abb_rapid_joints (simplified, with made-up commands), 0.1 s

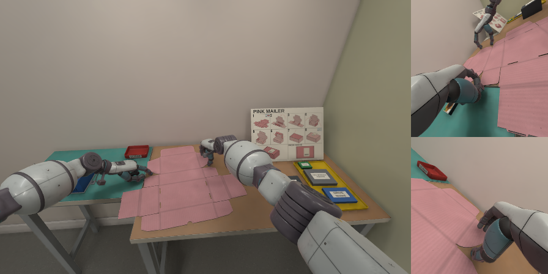R joints 85 -2 -66 32 60 -30 -5, 1001 142 30, 20 12 -97, 81 54 23, 57, tips 21 20 153, 30 98 155, 6 98 155. L joints 65 58 -57 70 108 -36 -51, 798 471 -5, 16 -11 -98, -80 57 -19, 0, tips 45 -96 117, 38 -138 149, 7 -50 80. Torso joints 497. Base. Head 9 32. Camera 193 15 685, 83 14 -53, 16 -99 0
T_ROB_R: MoveAbsJ [85.3,-1.9,-66.3,31.6,59.8,-30.1,-4.8], v10, fine, tool0;
T_ROB_R: g_MoveTo 57.3;
T_ROB_R: Set_thumb [21.2,20.3,153.3];
T_ROB_R: Set_index [29.7,97.8,154.8];
T_ROB_R: Set_middle [5.9,98.2,154.5];
T_ROB_L: MoveAbsJ [64.7,58.1,-57.4,70.0,108.1,-36.1,-50.8], v10, fine, tool0;
T_ROB_L: g_MoveTo 0.0;
T_ROB_L: Set_thumb [44.6,-95.8,117.4];
T_ROB_L: Set_index [38.1,-138.2,148.7];
T_ROB_L: Set_middle [7.2,-49.8,79.7];
Set_torso [496.7];
Set_base [0.0,0.0,0.0];
Set_head [9.3,32.3];

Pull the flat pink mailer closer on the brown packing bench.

T_ROB_R: MoveAbsJ [83.9,1.4,-67.3,38.5,55.5,-31.1,1.2], v300, fine, tool0;
T_ROB_R: g_MoveTo 62.0;
T_ROB_R: Set_thumb [22.1,15.0,153.3];
T_ROB_R: Set_index [29.7,98.4,154.9];
T_ROB_L: MoveAbsJ [64.8,58.3,-57.5,70.2,108.5,-38.3,-51.1], v80, fine, tool0;
T_ROB_L: Set_thumb [44.4,-95.7,117.4];
T_ROB_L: Set_index [40.1,-135.7,149.7];
T_ROB_L: Set_middle [7.2,-49.8,79.6];
Set_base [0.0,-0.1,0.0];
